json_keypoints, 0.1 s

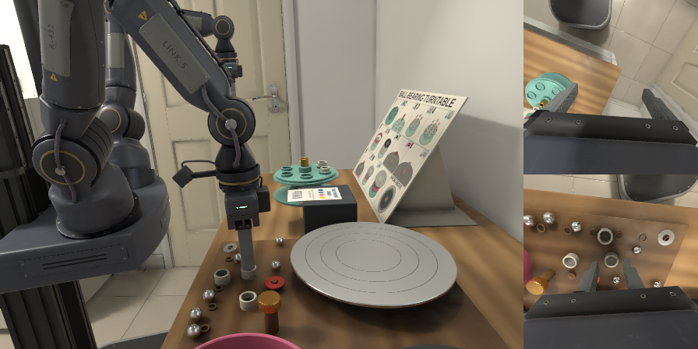R 335 -349 52, 0 0 -100, 11 99 0, 40. L 402 263 267, 0 0 -100, 0 100 0, 110. Base. Camera 282 -843 329, 17 95 -28, 98 -20 -8
{"right": {"points": [335.2, -349.7, 171.7, 331.9, -379.3, 51.6, 338.4, -319.3, 51.8]}, "left": {"points": [402.1, 262.8, 386.7, 401.9, 327.9, 266.7, 401.9, 197.9, 266.7]}, "base": [0.0, 0.0, 0.000]}

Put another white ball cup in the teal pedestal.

{"right": {"points": [335.1, -348.7, 165.1, 331.8, -378.3, 45.0, 338.3, -318.2, 45.2]}, "left": {"points": [402.0, 262.9, 386.8, 401.7, 327.9, 266.7, 401.7, 197.9, 266.8]}, "base": [-0.1, -0.1, 0.000]}
